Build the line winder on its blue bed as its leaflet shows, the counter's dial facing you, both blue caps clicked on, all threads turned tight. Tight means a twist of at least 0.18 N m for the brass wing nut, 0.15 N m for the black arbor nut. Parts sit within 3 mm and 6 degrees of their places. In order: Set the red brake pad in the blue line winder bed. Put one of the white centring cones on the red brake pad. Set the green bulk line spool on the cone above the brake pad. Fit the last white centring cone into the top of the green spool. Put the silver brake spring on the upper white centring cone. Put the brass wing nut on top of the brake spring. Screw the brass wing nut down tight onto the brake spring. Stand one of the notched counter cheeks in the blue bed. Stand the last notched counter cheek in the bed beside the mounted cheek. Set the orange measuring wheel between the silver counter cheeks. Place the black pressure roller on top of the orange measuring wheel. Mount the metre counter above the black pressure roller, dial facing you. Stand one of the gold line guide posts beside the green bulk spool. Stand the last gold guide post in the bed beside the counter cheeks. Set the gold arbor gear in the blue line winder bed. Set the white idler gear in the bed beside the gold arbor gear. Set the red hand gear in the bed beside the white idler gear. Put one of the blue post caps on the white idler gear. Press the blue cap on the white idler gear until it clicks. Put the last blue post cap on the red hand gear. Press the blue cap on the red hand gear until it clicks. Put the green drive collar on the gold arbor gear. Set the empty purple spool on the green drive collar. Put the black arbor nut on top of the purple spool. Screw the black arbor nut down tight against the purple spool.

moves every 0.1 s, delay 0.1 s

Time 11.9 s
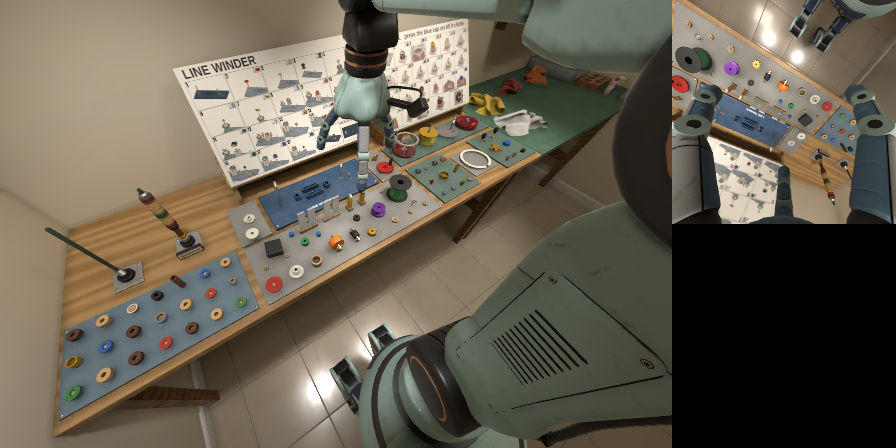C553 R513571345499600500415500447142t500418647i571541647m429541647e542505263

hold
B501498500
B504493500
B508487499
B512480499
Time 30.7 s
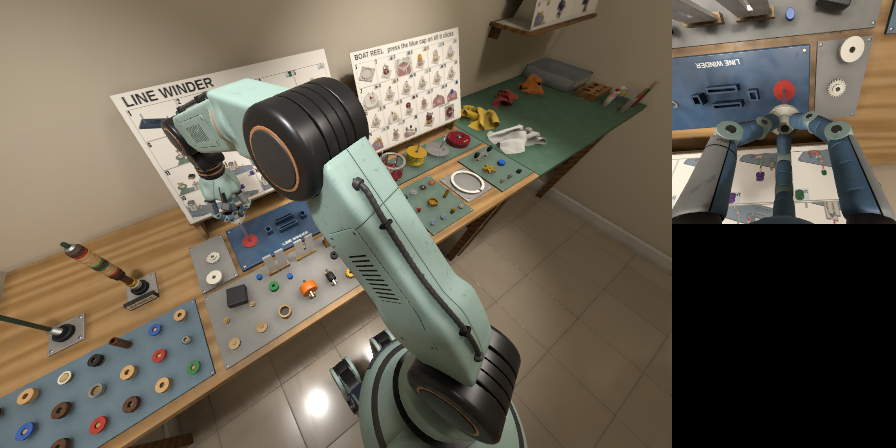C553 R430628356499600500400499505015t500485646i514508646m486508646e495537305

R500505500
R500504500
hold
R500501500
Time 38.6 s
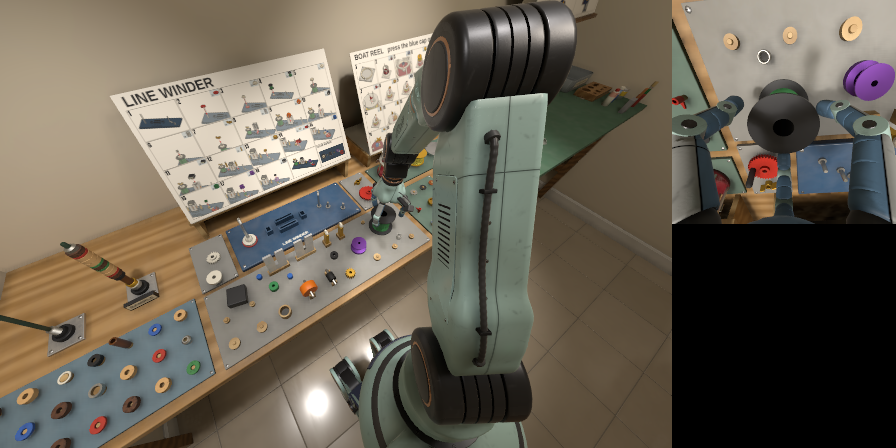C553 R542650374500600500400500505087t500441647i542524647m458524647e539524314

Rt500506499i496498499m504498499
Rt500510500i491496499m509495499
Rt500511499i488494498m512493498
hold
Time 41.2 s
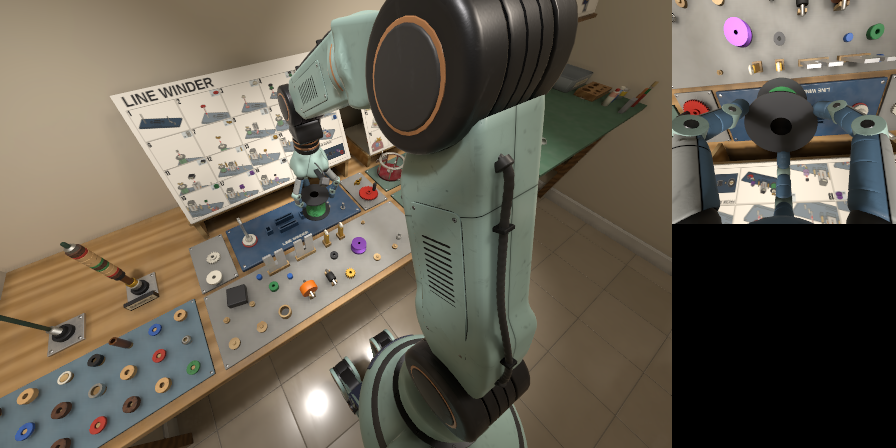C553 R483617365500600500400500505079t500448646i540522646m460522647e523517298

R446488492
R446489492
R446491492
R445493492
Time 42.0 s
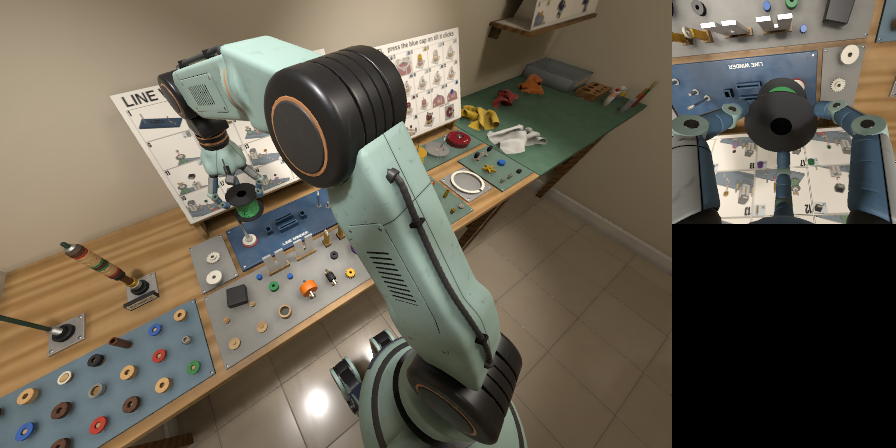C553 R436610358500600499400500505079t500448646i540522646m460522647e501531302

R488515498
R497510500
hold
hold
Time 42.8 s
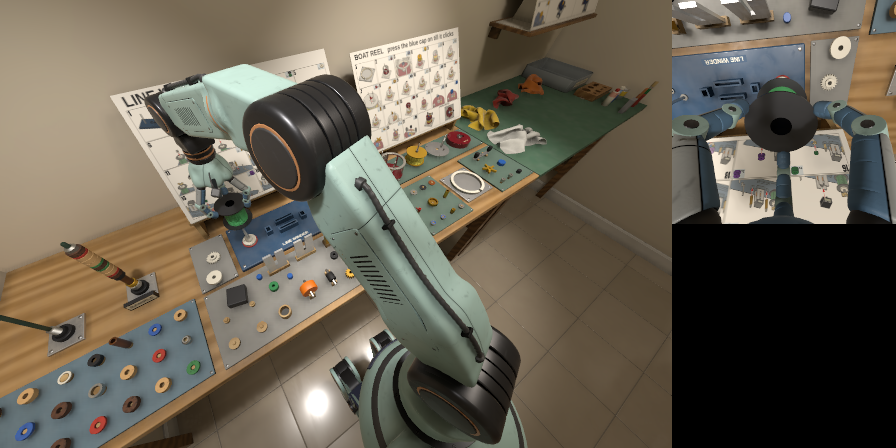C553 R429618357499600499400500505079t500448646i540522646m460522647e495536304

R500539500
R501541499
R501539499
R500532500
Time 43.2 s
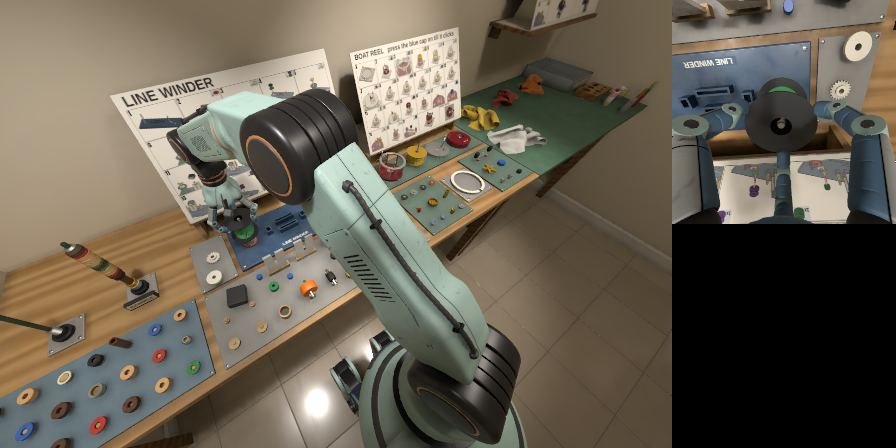C553 R429636357500600499400500505079t500448646i540522646m460522647e493540306

R500522500
R500512500
hold
hold
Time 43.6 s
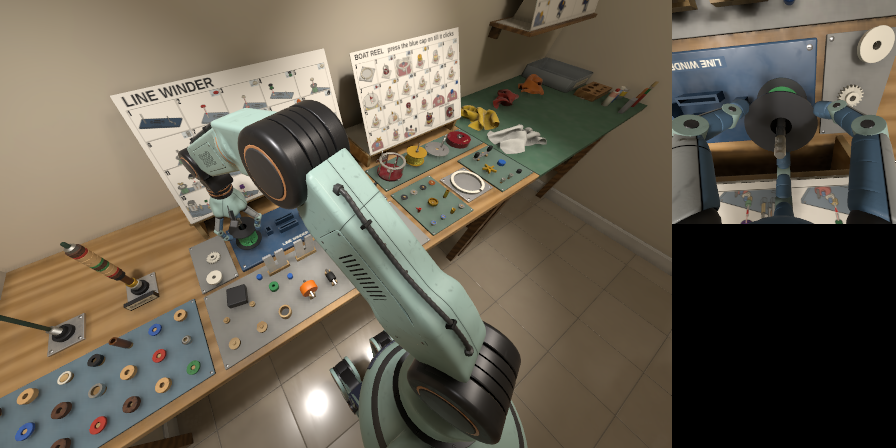C553 R429645357500600499400500505079t500448646i540522646m461522647e490544308

hold
Rt500504500i492497499m509497498
Rt500501500i497499500m503499500
Rt500499500i501501500m499501500
Rt500497500i503502500m497502500
Rt500495500i504502500m496502500
hold
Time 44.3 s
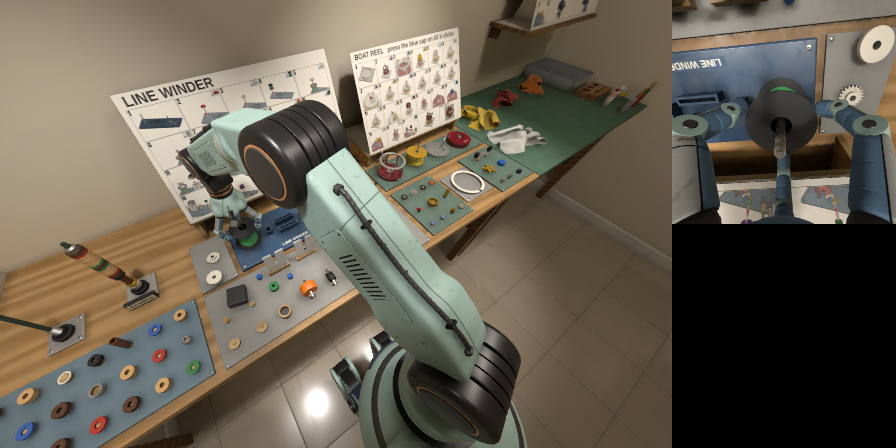C553 R429645357500600499400500505084t500446646i542523646m458523647e490544308

Rt500500499i504503500m495503500
Rt500502500
R500498500
R500484500
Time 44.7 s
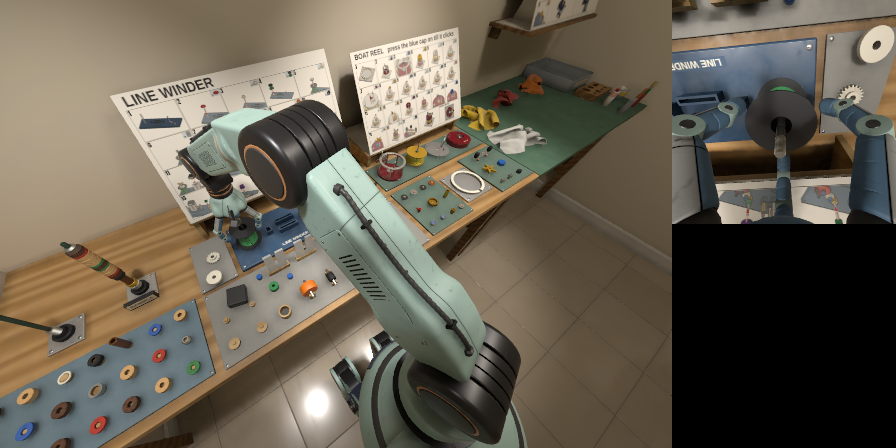C553 R429645357500600499400500505091t500445646i546526646m454526647e490544308

R500469500
R500465500
R500471500
R500483500
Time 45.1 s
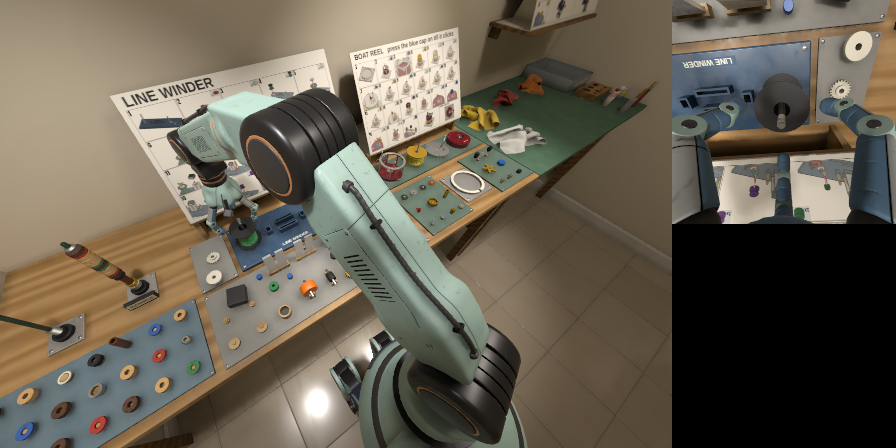C553 R429632357499600500400499505092t500445646i546526646m453527647e492540307

hold
hold
hold
R495501492500504500500t500512500i489494500m510495500
R490503481500508500500
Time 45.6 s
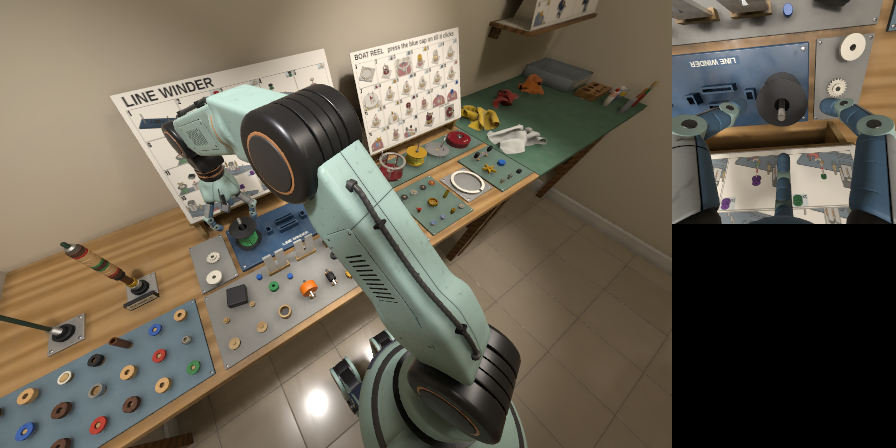C553 R429630357500600499400500505092t500445646i546526646m453527647e493539306

R482511466500512500500t500512500i490494500m510494500
R477521456500516500500t500503500i496498500m504498500
R474529452500518500500t500506499i492496498m508495498
R475531454500517500500t500502500i498499500m502499500
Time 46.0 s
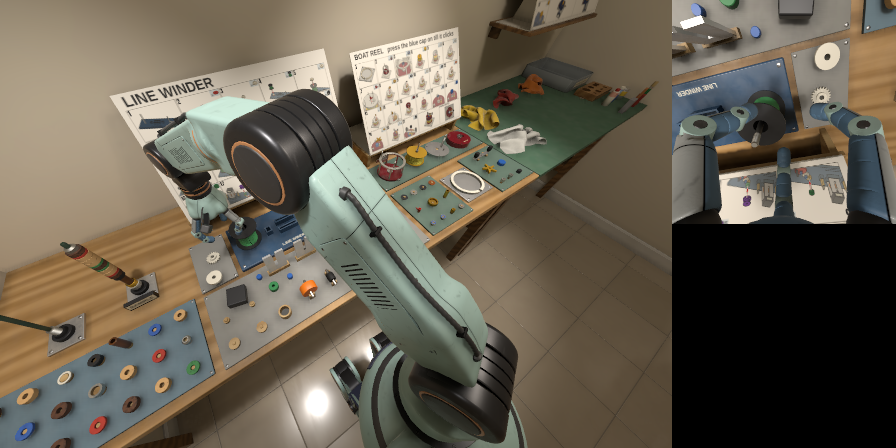C553 R422635343500600499403500523067t500458647i536520647m463521647e489539301

R479535458500515500500t500505499i494497499m506497499
R482536465500513500500t500499501i503501501m498501501
R489531478500508500500
R495523491500504501500
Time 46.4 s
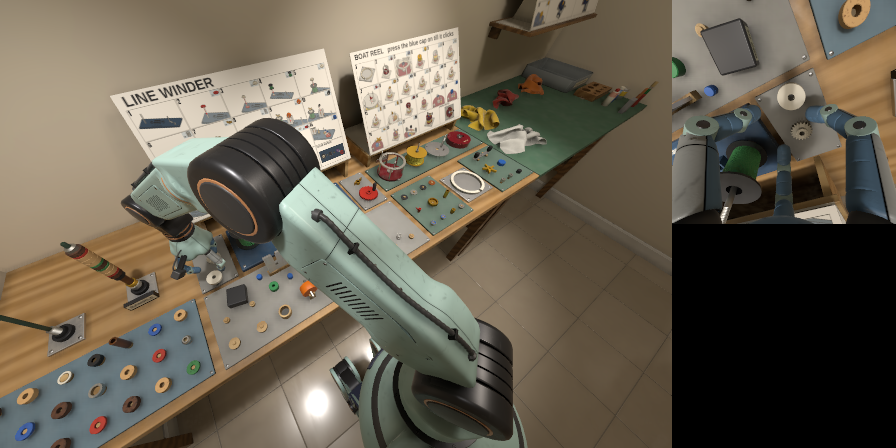C553 R412650326500600500410500544058t500462646i531518646m468519646e481544295

R499512498m499501500
hold
R500500500
hold
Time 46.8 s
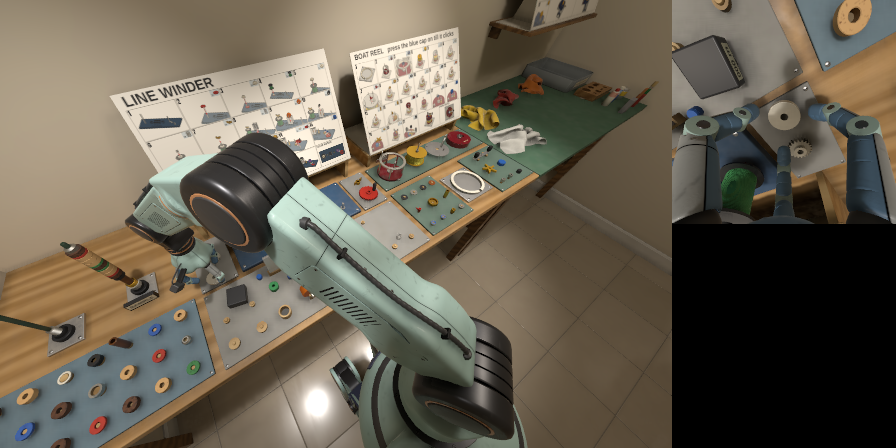C553 R411656323499600500412500548064t500460647i535520647m465520647e479547295

R500501500t500506500i496498500m504497500
R500506500
R500511500t500506500i496498500m504497500
R500512500t500506500i496498500m504498500
R500511500499500500500t500506500i496498500m504498500
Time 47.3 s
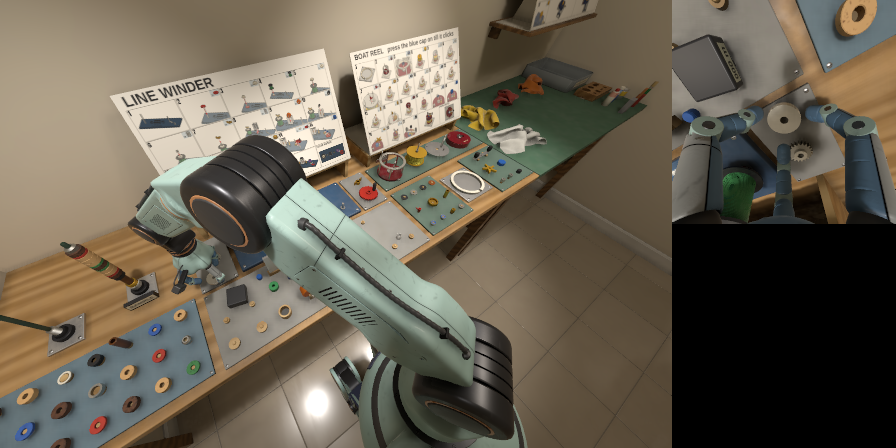C553 R411658323499600500412500547054t500466647i531518647m469518647e478548295

R500508500t500506500i496498500m504498500
R500504500t500506500i496498500m504498500
Rt500506500i496498500m504498500
Rt500506500i496498500m504498500
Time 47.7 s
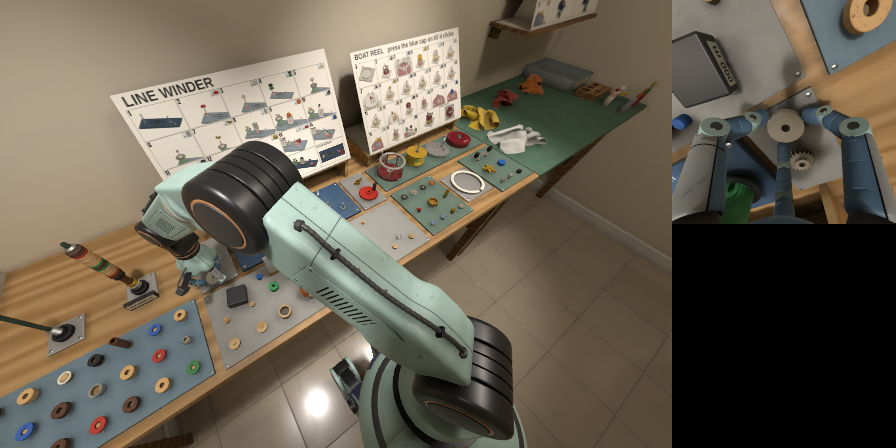C553 R411662323499600499412500548043t500473647i527516647m473515647e477550296

Rt500503499i497498499m503498499
Rt500505497i493495497m507495497
Rt500508496i489493495m511493495
Rt500509496i489493495m511493495
Ri489494496m511494496
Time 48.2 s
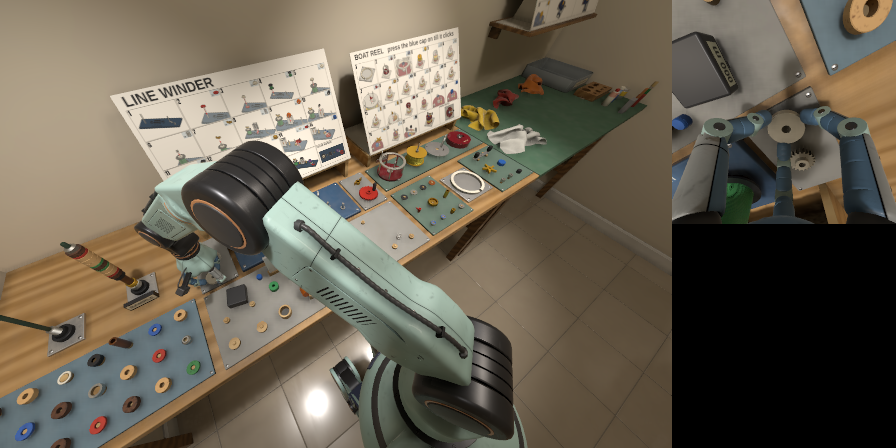C553 R411662323499600499412500547039t500476647i525514646m475514646e477550296

hold
R500498500
R501488502
R503476505
R507465513
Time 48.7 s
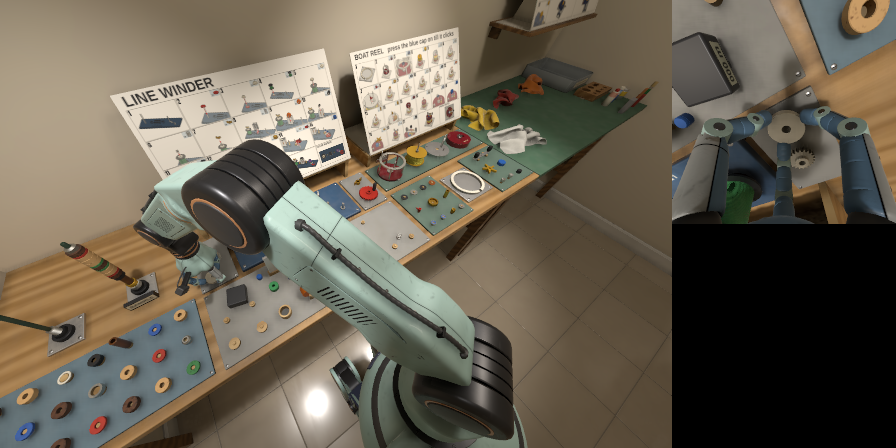C553 R411660323499600499412500547038t500476646i525514646m475514646e478549296

R512461521
R516460527
R518462530
R518464531
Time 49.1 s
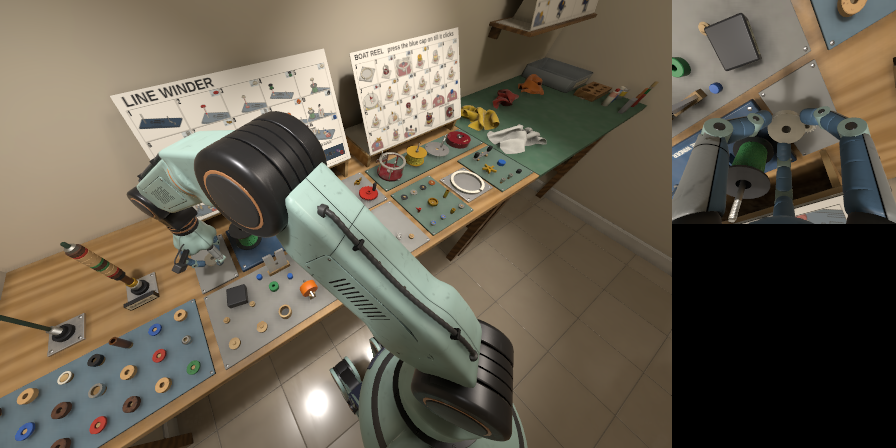C553 R416644331499600499412500547038t500476646i525515646m475514646e485541297

R519465533
R520468534
R520473534
R517483530
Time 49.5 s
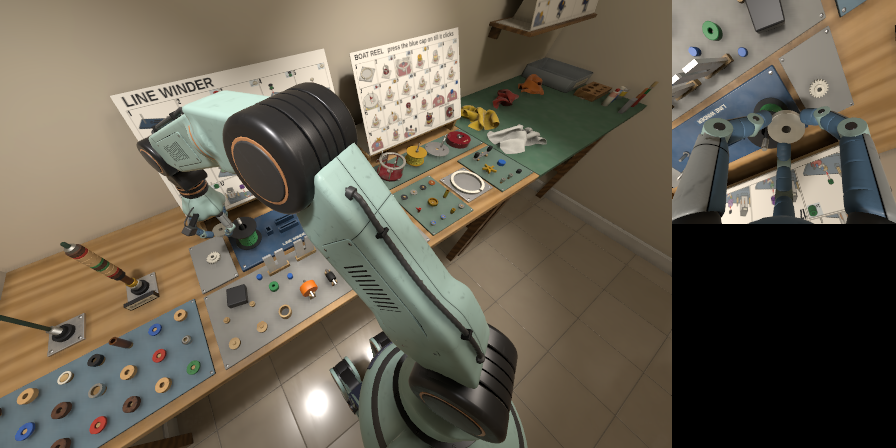C553 R424628345499600499412500547038t500476646i525515646m475514646e492536301

R514493524
R509505515
R504512506
R501510501501500499500
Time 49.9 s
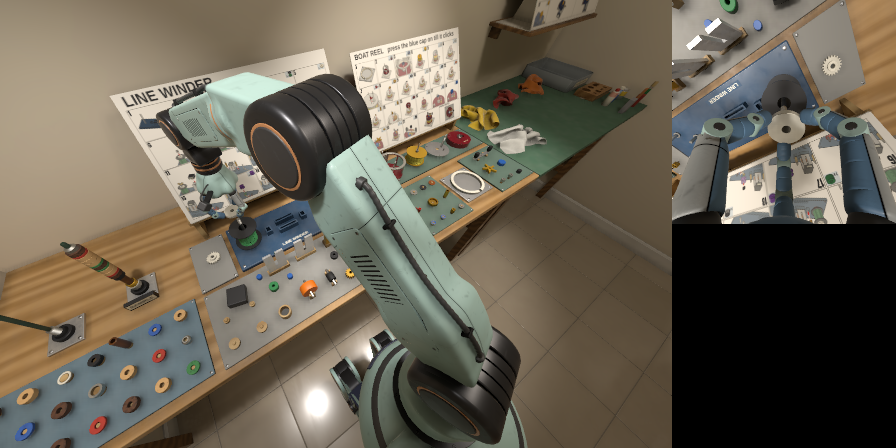C553 R430625356499600499412500547038t500476646i525515646m475514646e495536304

hold
hold
hold
hold
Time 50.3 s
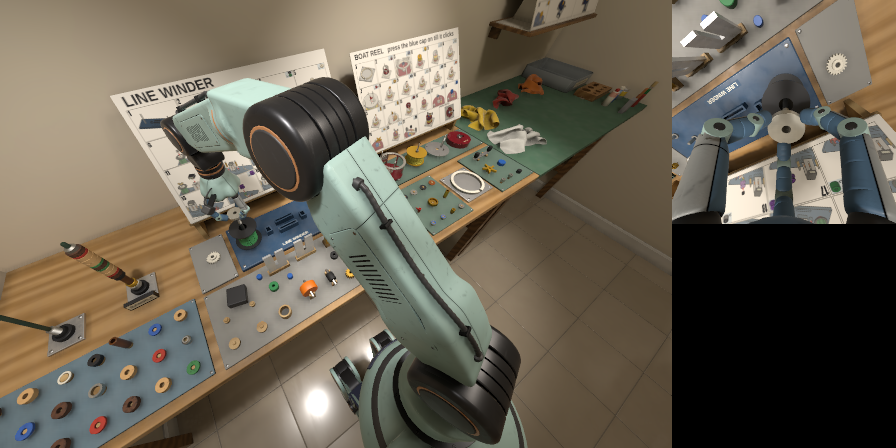C553 R431627356500600500412500547038t500476646i525515646m475514646e495537305

R500502500
R500504500
R500505500
R500505500
R500506500
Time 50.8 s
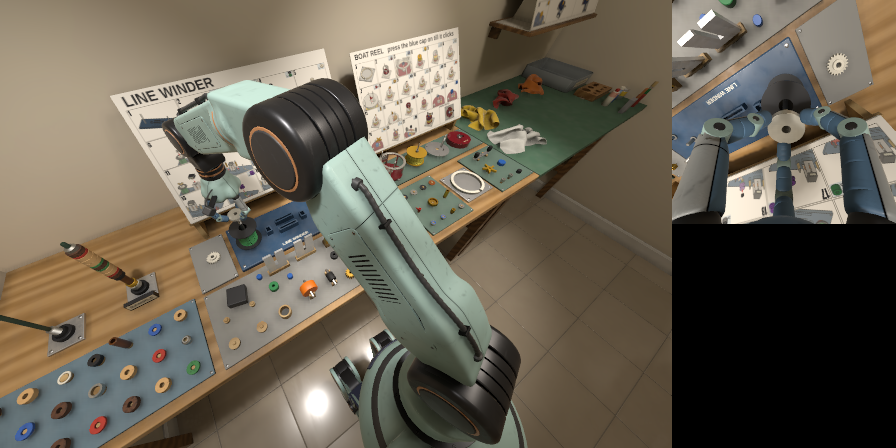C553 R431629356500600500412500547038t500476646i525515646m475514646e495537305

R500504500500500501500
R500502500
hold
hold
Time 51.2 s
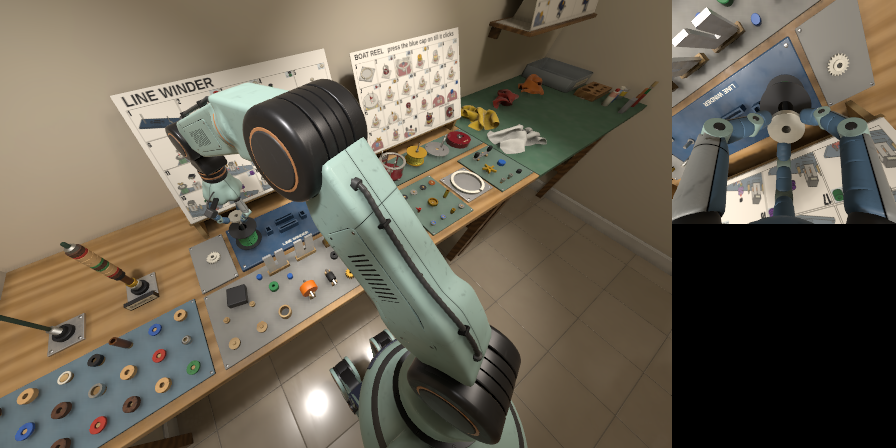C553 R431630356499600500412499547038t500476646i525514646m475514646e495538305

R500513500
R500525500
R500527500
R500522500
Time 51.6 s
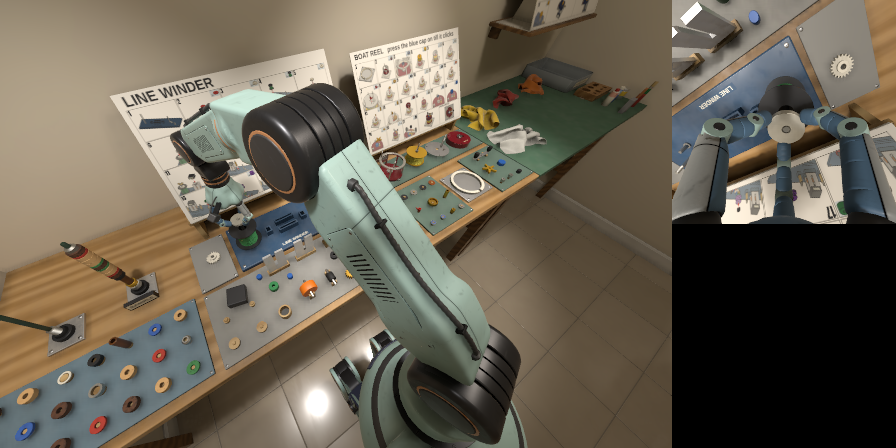C553 R431634356499600500412500547038t500476646i525514646m475514646e493539306

R500513500
hold
hold
hold
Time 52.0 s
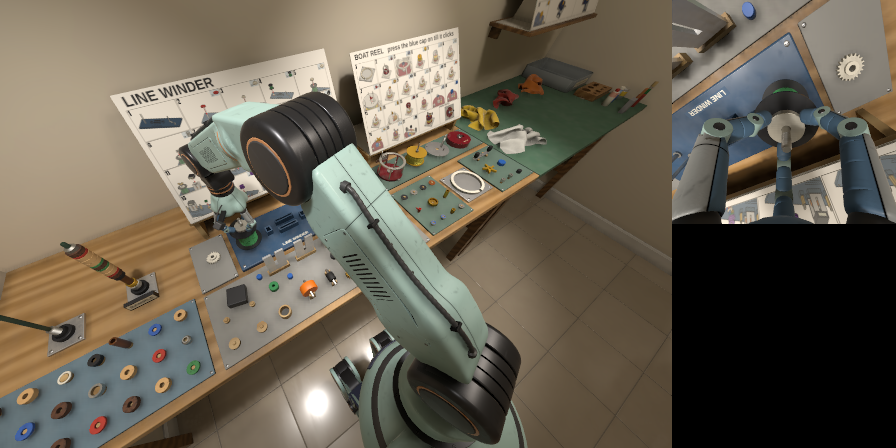C553 R431642356499600500412499547038t500476646i525514646m475514646e492542307

Rt500504498i494498498m506497498
Rt500499500i499500500m501500500
Rt500498500i502501500m498501500
Rt500496500i504502500m496502500
Rt500491500i506503500m494503500
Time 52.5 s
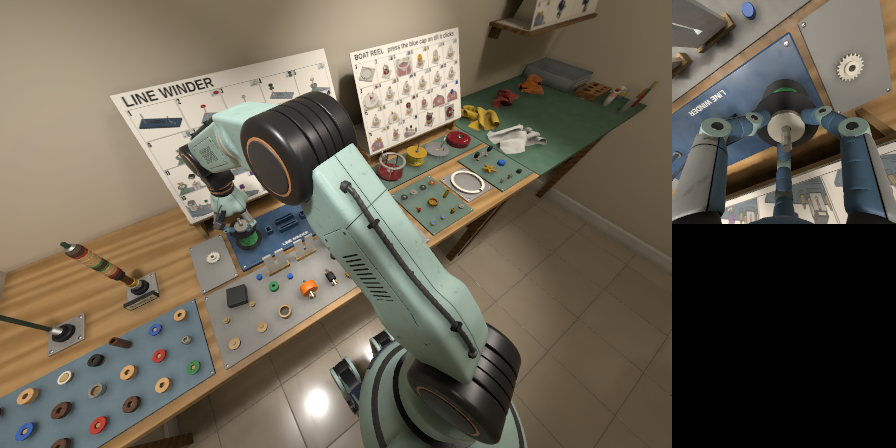C553 R431642356499600500412499547042t500473647i527515646m473515647e492541307

Ri504503500m496503500
Rt500495500i501501500m499501500
Rt500499500
R500493500i499499500
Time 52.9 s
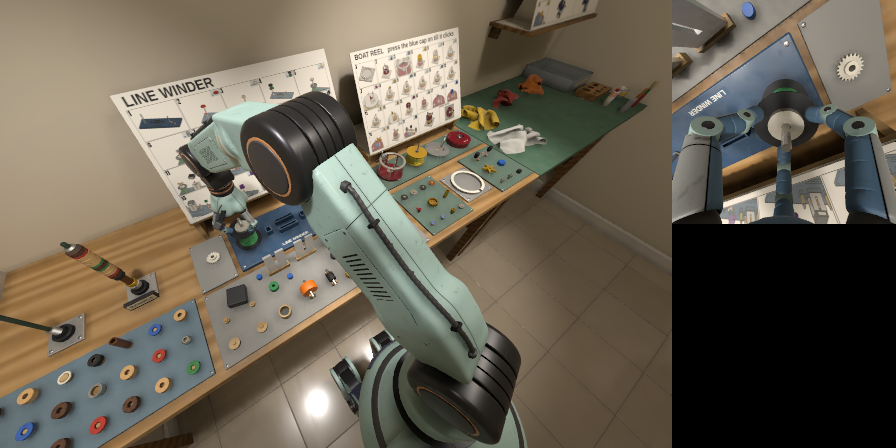C553 R431642356499600500412499547054t500465647i531518646m469518647e492541307

R500480500
R500473500
R500474500
R499481500
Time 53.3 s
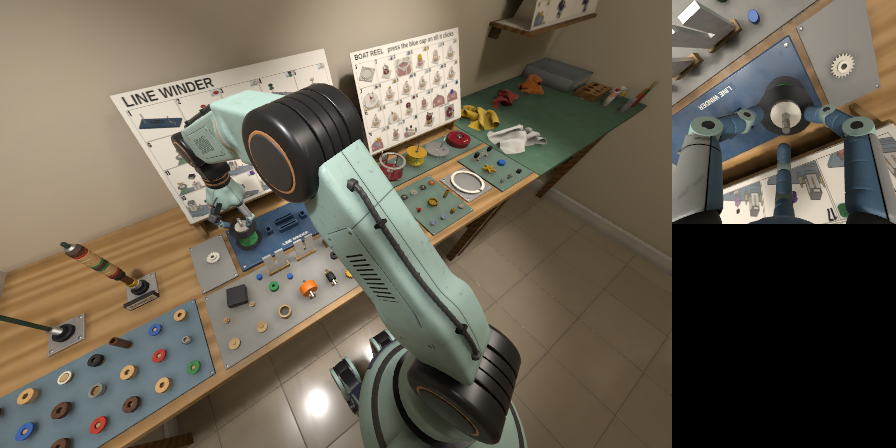C553 R431633356499600500412499547053t500466647i530517646m470517647e494539306

R500492500
hold
hold
R500500500
R505497500t500505500i496498500m504498500
